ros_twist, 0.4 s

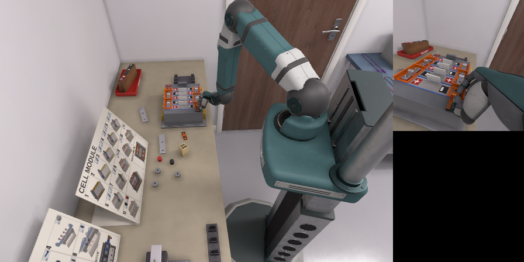R 455 -339 93, 53 10 -85, 18 -98 0, 0, tips 17 35 106, 19 56 108, 6 44 63. Base. Camera 244 579 936, 16 -65 -74, -97 -22 -1

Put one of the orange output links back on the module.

twist: {linear: {x: 0.000, y: 0.000, z: -0.007}, angular: {x: 0.00, y: 0.00, z: 0.00}}
gripper: {position: 0.000}
thumb: {thumb_x: 0.000, thumb_y: 0.000, thumb_z: 0.000}
index: {index_x: 0.000, index_y: 0.000, index_z: 0.000}
middle: {middle_x: 0.000, middle_y: 0.002, middle_z: 0.000}
cmd_vel: {linear: {x: 0.000, y: 0.000}, angular: {z: 0.000}}
